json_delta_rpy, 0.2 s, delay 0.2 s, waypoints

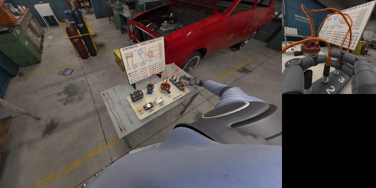R 661 -801 943, 59 80 2, 80 -59 9, 5, tips 0 -16 158, 15 11 160, -15 13 161. Base. Camera 122 -44 1723, 56 -26 -79, -43 -90 -1

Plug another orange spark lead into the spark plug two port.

{"arm": {"position": {"x": -0.1, "y": -0.2, "z": 0.2}, "rotation": {"roll": -0.2, "pitch": -0.7, "yaw": 0.0}, "grip": 0.00, "thumb": {"thumb_x": 0.0, "thumb_y": 15.0, "thumb_z": -9.2}, "index": {"index_x": 0.0, "index_y": -12.4, "index_z": -7.4}, "middle": {"middle_x": 0.0, "middle_y": -13.5, "middle_z": -8.0}}, "base": {"forward": -0.1, "left": 0.0, "turn_left": 0.0}}
